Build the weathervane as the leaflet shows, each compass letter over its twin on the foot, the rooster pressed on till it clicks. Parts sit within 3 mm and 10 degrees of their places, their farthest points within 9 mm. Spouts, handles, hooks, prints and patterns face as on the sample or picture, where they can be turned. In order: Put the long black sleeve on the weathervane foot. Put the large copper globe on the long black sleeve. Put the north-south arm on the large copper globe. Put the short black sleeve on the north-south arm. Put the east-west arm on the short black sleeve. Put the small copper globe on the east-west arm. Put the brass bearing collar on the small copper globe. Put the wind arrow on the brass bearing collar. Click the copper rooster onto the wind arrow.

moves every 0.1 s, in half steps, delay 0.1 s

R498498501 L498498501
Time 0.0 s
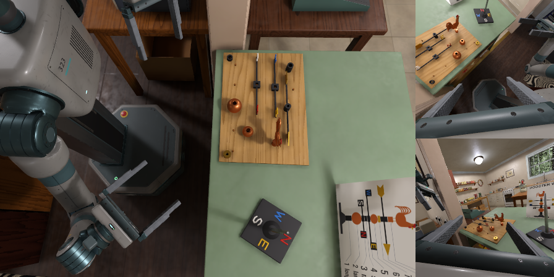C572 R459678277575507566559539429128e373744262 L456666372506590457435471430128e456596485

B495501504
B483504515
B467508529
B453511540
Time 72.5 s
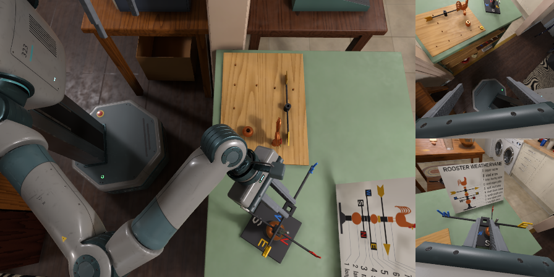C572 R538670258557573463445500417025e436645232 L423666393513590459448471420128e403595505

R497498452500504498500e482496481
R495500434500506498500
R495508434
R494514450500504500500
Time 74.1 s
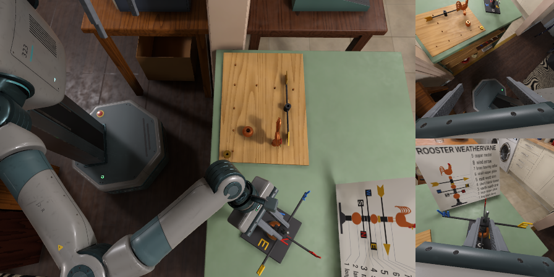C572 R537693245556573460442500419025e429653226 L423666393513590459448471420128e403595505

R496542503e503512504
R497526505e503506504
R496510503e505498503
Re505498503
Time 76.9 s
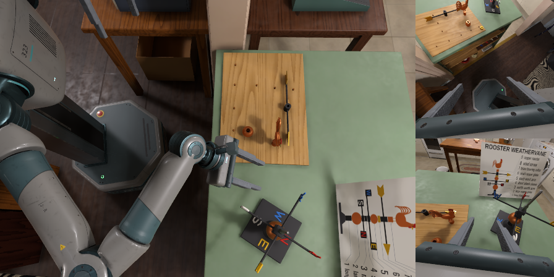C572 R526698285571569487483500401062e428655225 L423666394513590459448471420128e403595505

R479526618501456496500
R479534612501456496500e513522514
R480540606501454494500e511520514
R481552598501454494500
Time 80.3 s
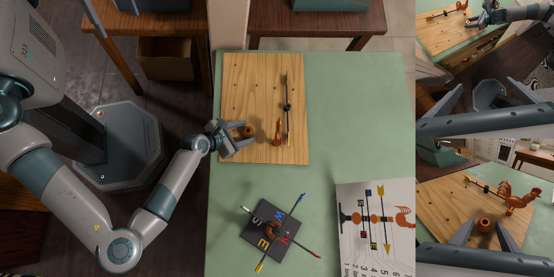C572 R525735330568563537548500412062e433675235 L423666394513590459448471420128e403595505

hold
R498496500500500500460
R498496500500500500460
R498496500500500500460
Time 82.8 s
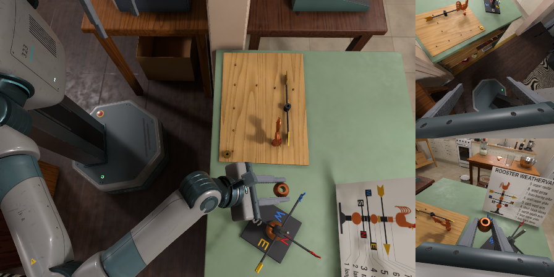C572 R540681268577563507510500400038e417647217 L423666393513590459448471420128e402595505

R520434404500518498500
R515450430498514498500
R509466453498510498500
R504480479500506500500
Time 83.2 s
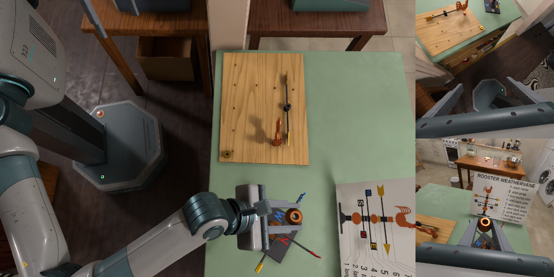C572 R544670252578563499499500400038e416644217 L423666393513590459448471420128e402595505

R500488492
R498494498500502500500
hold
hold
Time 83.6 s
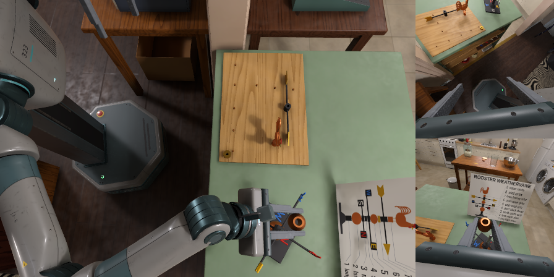C572 R544669250578563498498500400038e416644217 L423666393513590459448471420128e402595505

hold
hold
hold
R497496505
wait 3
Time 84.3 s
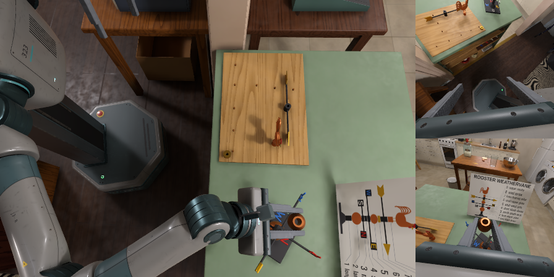C572 R544669251578563498497500400038e416644217 L423666393513590459448471420128e402595505

R493496493
R486498482
R480504469
R475510466
R480520473
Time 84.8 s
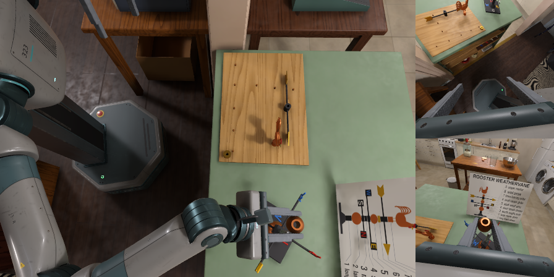C572 R542670247578563498497500400038e412644215 L423666393513590459448471420128e402595505

R487524488
R495526497
R498526500
R498536502
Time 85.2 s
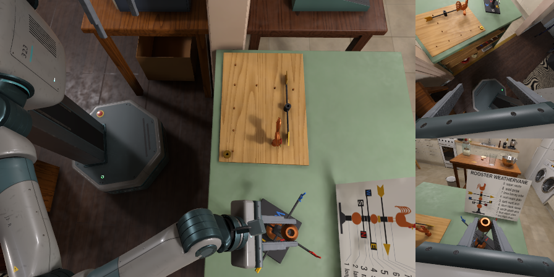C572 R540674245578563498497500400038e410645214 L423666393513590459448471420128e402595505

R496550503
R496564503
R496570501
R498564502
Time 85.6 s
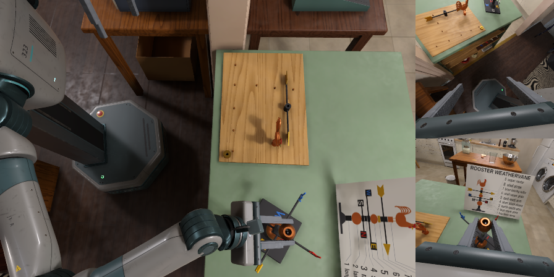C572 R540682245578563498497500400038e409647213 L423666393513590459448471420128e402595505

R498552502
R498544502
R496540503e502506502
R496534503e502504502
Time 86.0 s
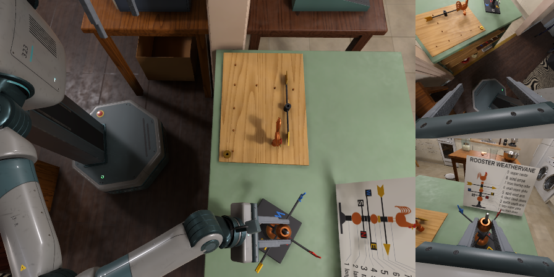C572 R540692244578563498497500400038e409650213 L423666393513590459448471420128e402595505

R496522503e502502502
R498510502
R498502502
hold
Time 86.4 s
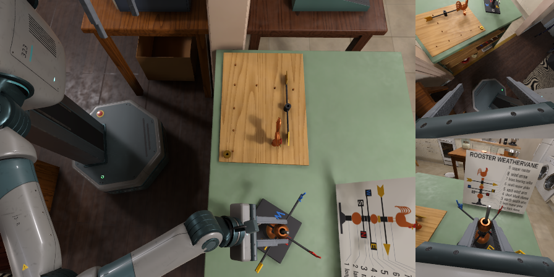C572 R540698244578563498497500400038e409650213 L423666393513590459448471420128e403595505

hold
R496498503500500500517
hold
hold
R498496500
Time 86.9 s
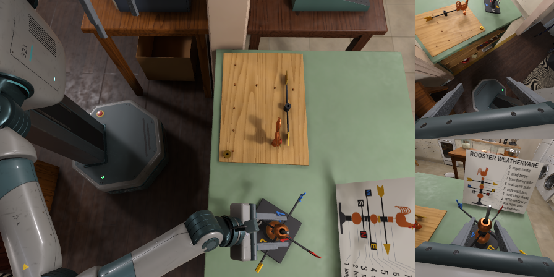C572 R540698245578563498497500400055e409650213 L423666393513590459448471420128e403595505

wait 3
R488490502
R476480505
R454464515500496498500
R435454533500492500495
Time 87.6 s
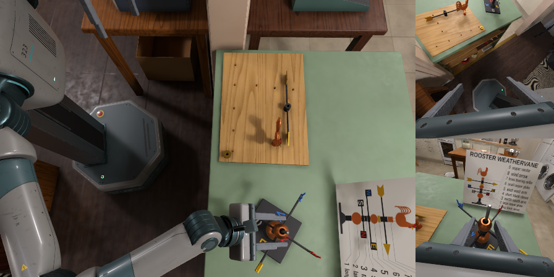C572 R539697245578563498497500400055e408650213 L423666393513590459448471420128e403595505

R421452563500484500500
R418458592500476500500
R423468613500470500500
R429476624500468502500
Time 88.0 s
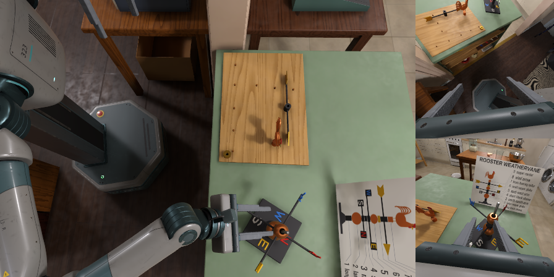C572 R527690253578563504505500400050e400647210 L423666393513590459448471420128e403595505

R432484630500466502500
R432492632500466502500
R434506629500462502500
R434524627500460502500
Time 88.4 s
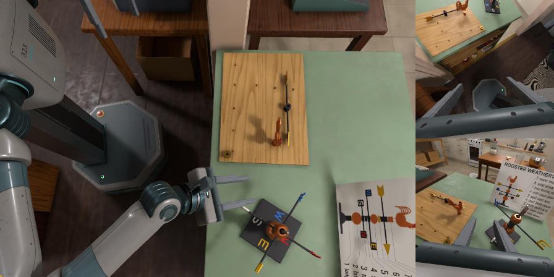C572 R514687277575563520526499404050e399647209 L423666393513590459448471420128e403595505

R439552616500458502500
R445576605500456500500e515514505
R454600585500458502500e518514507
R462612567500460500500e518520509
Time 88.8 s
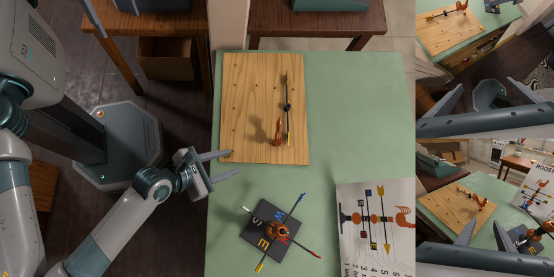C572 R504696297567564538549499413050e401649210 L423666393513590459448471420128e403595505

R472614546500466500500
R478606533500470500500
R486580521500478500500
R491552514500486500500
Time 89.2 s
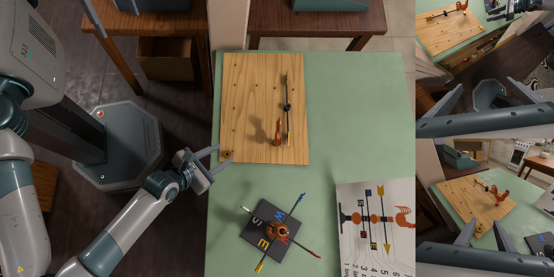C572 R500714304559564549564499423050e403652211 L423666393513590459448471420128e403595505

R493526507
R495512505
hold
hold
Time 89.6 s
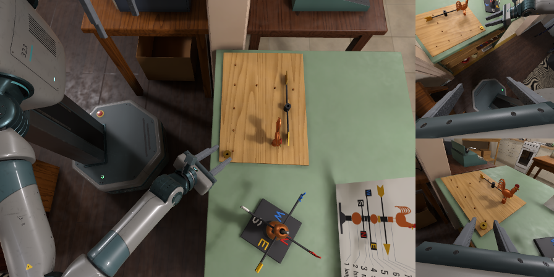C572 R499721306556564553569500427050e404654212 L423666393513590459448471420128e403595505

hold
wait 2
R501508506
R506520509
R515542515
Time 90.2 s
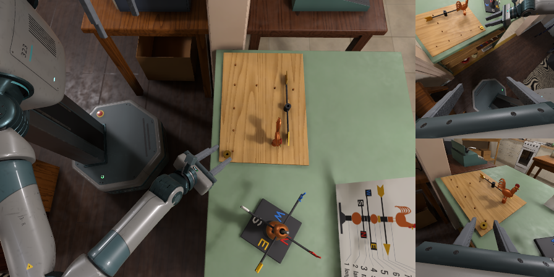C572 R499721306556564553569500427050e405654212 L423666393513590459448471420128e403595505

R520556520500500502500
R520558520
R516548517
R511532512
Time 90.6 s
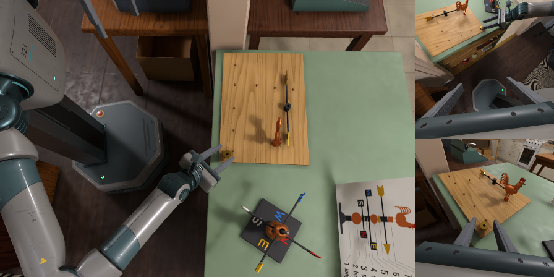C572 R503730309555564553569500428050e410659215 L423666393513590459448471420128e403595505

R505520507
hold
hold
hold
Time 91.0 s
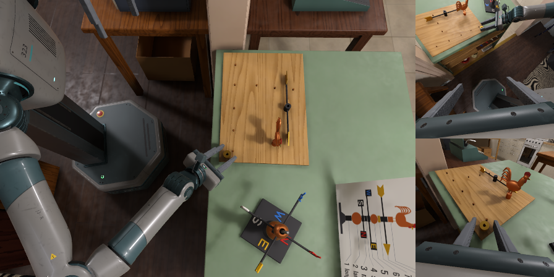C572 R504735310555564553569500428050e412662217 L423666393513590459448471420128e403595505

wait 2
R498498502500500500460
R498498502500500500460
R498498502500500500460
R498498500500500498490
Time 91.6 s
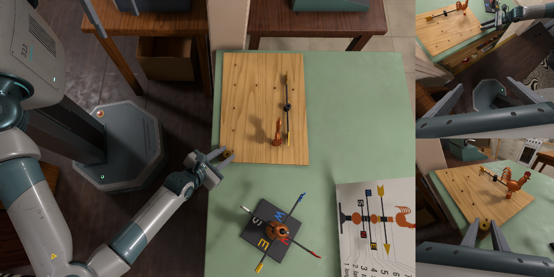C572 R505735310555564553569500428027e412662217 L423666393513590459448471420128e403595505

R498496500500500498490
R496488501500500500490
R498474500
R502452498
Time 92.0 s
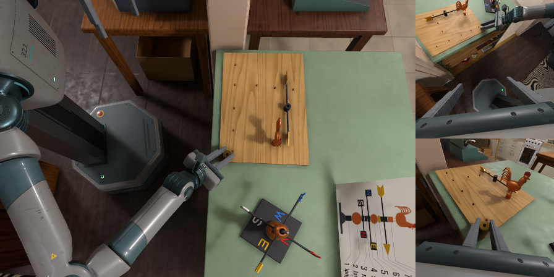C572 R505735310556564553569500428027e412662216 L423666393513590459448471420128e403595505

R506432491500504500500e496468493
R519412474500510498500
R531402453500518500500
R544400434500524500500
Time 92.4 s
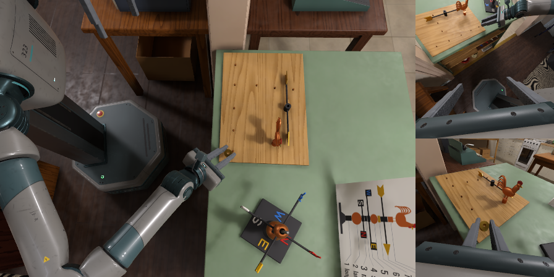C572 R506725309557564552567500426027e411657215 L423666393513590459448471420128e403595505

R550404425500528500500
R557410415500530498500
R560414413500532498500
R562418410500534498500
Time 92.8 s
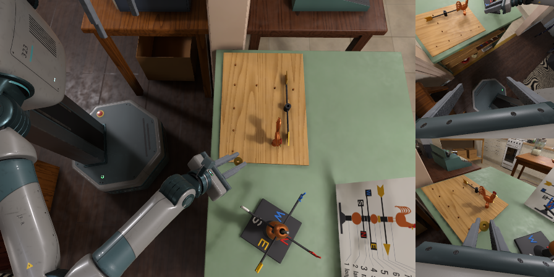C572 R514709296564564543555500417027e408652213 L423666393513590459448471420128e402595505

R561420408498534500500
R561420408498534500500e511482504
R561420408500534500500e518480507
R559420409500536498500e520480508
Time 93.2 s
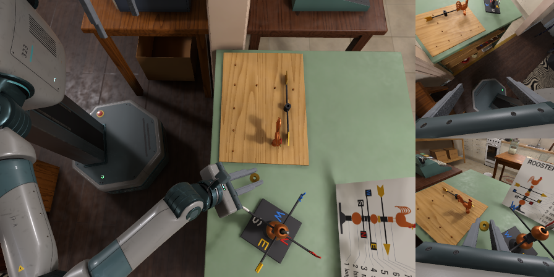C572 R525695280571565529538500407027e407649213 L423666393513590459448471420128e403595505

R559420407500536498500
R559420407498536498500
R557420409498534498500
R553428416500532500500
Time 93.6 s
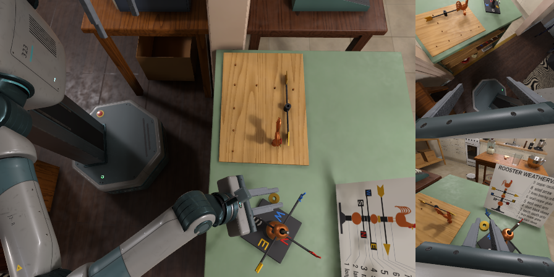C572 R536682264575564514518500402027e411646214 L423666393513590459448471420128e402595505

R546434426500528500500
R534450446500520498500
R520466466498514498500
R509482484
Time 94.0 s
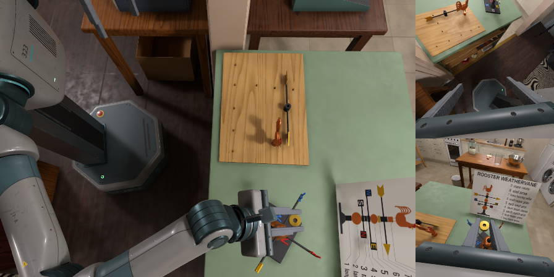C572 R545671250576565501501501400027e416644217 L423666393513590459448471420128e402595505

R503488493
R500494498
hold
hold
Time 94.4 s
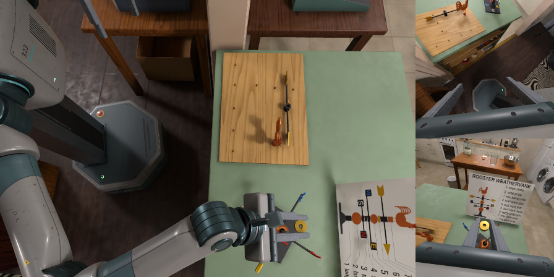C572 R546669248576564498498500400027e417643218 L423666393513590459448471420128e402595505

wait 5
R487498496
R478500490
R466504482
R461510479
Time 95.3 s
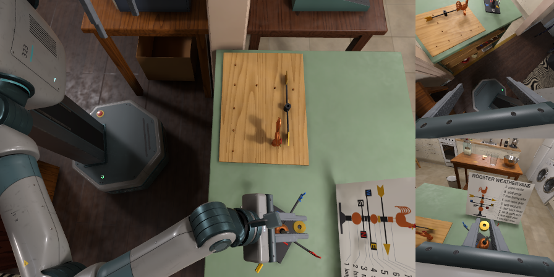C572 R545670247576564498498500400027e416644217 L423666394513590459448471420128e402595505

R469518486
R482524493
R494528501
R498530502500502500500
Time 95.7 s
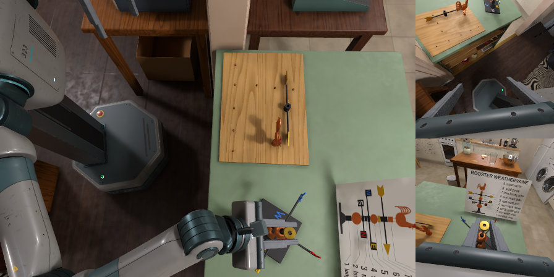C572 R540673244577564499498500400027e411644214 L423665393513590459448471420128e402595505

R498542502
R496556503
R496564501
R496560501
